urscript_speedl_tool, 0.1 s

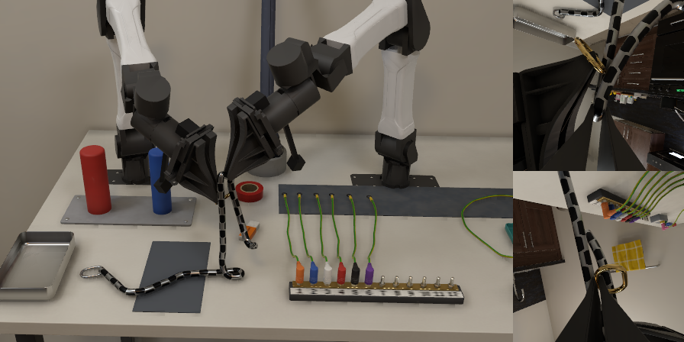R -65 558 927, 77 42 -49, 55 -2 84, 4. L -37 506 922, -77 46 -44, 48 -2 -87, 10. Camera 710, 0 48 88, 100 -1 0

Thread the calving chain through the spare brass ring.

speedl(in_tool([0.000, 0.000, 0.000, 0.00, 0.00, 0.00]), a=5) # right
rq_move(255) # right
speedl(in_tool([0.003, 0.000, 0.001, 0.00, 0.00, 0.00]), a=5) # left
rq_move(255) # left
